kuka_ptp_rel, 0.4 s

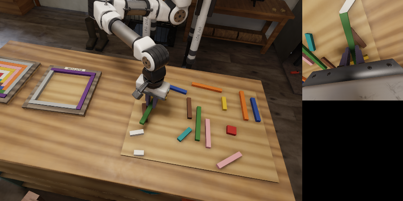R joints 59 102 -87 110 -78 88 64, 706 -25 78, 1 1 -100, -23 -97 -1, 16. Torso joints 578. Base. Camera 1125 13 641, -61 -6 -79, -17 98 6

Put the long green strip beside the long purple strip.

PTP_REL {A1 12.62, A2 0.77, A3 0.75, A4 3.02, A5 0.47, A6 -0.77, A7 6.08}
GRIP(8.6)
